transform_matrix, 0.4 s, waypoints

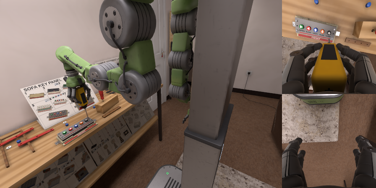R 66 -422 610, 0 0 -100, 100 -1 0, 126, tips 18 -74 147, 18 74 147, -18 74 147, -18 -74 147. L 529 199 1013, -2 0 -100, 19 -98 0, 32, tips 18 24 146, 18 -24 146, -18 -25 145, -18 26 145. Base. Camera -181 475 1330, 60 -68 -43, -78 -62 -9
right matrix: 0.006 1.000 -0.004 0.066 1.000 -0.006 -0.005 -0.422 -0.005 -0.004 -1.000 0.610; gripper: 0.126; thumb: 0.018 -0.074 0.147; index: 0.018 0.074 0.147; middle: -0.018 0.074 0.147; ring: -0.018 -0.074 0.147
left matrix: 0.981 0.191 -0.015 0.529 0.191 -0.982 -0.004 0.199 -0.016 0.001 -1.000 1.013; gripper: 0.032; thumb: 0.018 0.024 0.146; index: 0.018 -0.024 0.146; middle: -0.018 -0.025 0.145; ring: -0.018 0.026 0.145
base: 0.000 0.000 0.000

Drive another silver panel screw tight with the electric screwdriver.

right matrix: 0.007 1.000 -0.003 0.066 1.000 -0.007 -0.006 -0.422 -0.006 -0.003 -1.000 0.610
left matrix: 0.983 0.185 -0.014 0.529 0.185 -0.983 -0.007 0.183 -0.015 0.004 -1.000 1.011; gripper: 0.017; thumb: 0.017 -0.001 0.136; index: 0.021 0.011 0.130; middle: -0.015 0.012 0.127; ring: -0.015 -0.012 0.128
